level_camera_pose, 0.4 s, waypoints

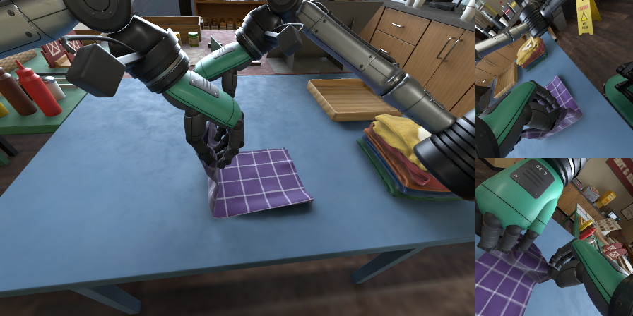R -46 231 357, -11 99 0, -99 -11 -13, 0, tips 16 43 122, 21 57 125, 4 56 125, -13 51 122, -28 53 110. L -31 233 226, -8 100 -2, -99 -8 -13, 0, tips 16 -43 122, 21 -58 125, 4 -56 124, -12 -53 122, -28 -54 109. Base. Head -6 30. Camera 377, 2 71 70, 100 -3 0
R489558339489599500401489487000t500500500i500500500m500500500r500500500l500500500 L492558307492600498401492487000t500500500i500500500m500500500r500500500l500500500 B500500500 E500500

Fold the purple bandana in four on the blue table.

R490558339489599500401489487000t500510496i499491497m501497498r500501500l500501500 L494558307492600498401492487000t501490496i500509497m500502499r500499500 E500499
